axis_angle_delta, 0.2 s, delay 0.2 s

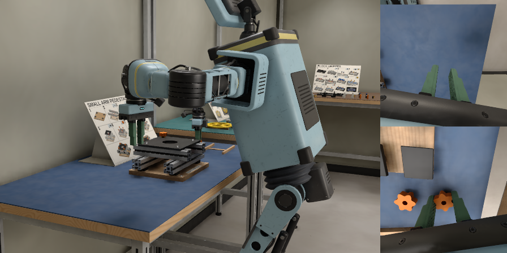R 499 -525 18, 0 0 -100, 20 -98 0, 30. L 302 414 212, 0 0 -100, 23 97 0, 22. Base. Camera -474 1698 525, 41 -89 -17, -91 -42 1

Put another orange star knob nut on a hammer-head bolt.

right position: 0.0 0.1 1.9; rotation: 0.00 0.02 1.00 0.5; gripper: 0.0
left position: 0.0 0.0 0.0
